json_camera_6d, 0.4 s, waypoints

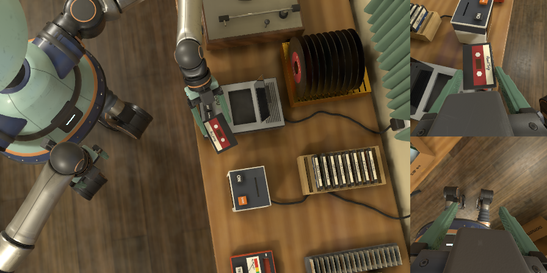R -287 87 1166, 0 19 98, -59 79 -15, 80. L 29 -34 1235, 30 72 63, -89 44 -8, 63. Camera 1331, 0 -19 -98
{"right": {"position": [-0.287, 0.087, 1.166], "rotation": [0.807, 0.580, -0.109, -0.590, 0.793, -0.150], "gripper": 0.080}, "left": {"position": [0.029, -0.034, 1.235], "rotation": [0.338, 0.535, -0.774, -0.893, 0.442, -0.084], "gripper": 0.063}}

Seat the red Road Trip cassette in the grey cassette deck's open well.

{"right": {"position": [-0.287, 0.087, 1.166], "rotation": [0.807, 0.580, -0.110, -0.590, 0.793, -0.151], "gripper": 0.080}, "left": {"position": [0.069, -0.098, 1.276], "rotation": [0.185, 0.594, -0.783, -0.970, 0.240, -0.047], "gripper": 0.053}}
